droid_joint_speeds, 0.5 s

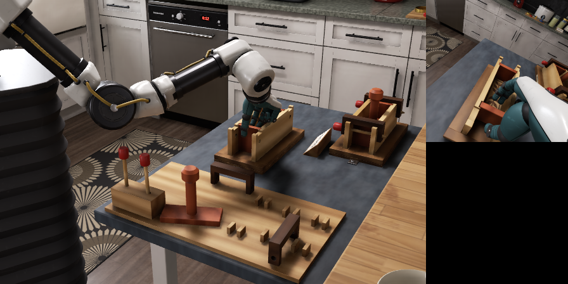R joints 32 16 76 44 -82 -25, 570 -248 89, -11 23 -97, 88 48 1, 45, tips 15 17 125, 23 76 126, 7 77 125, -10 41 64, -22 39 58. Torso joints 457. Base. Camera -92 -1276 638, 43 79 -43, 88 -48 -1

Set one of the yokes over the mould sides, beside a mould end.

[-0.01, 0.05, 0.17, 0.03, -0.12, 0.10, 0.53, 0.000, 0.000, 0.000, 0.000, 0.000, 0.000, 0.000, 0.000, 0.000, 0.000, -0.002, 0.003, 0.001, 0.001, 0.003, 0.000, 0.000, 0.000, 0.000]
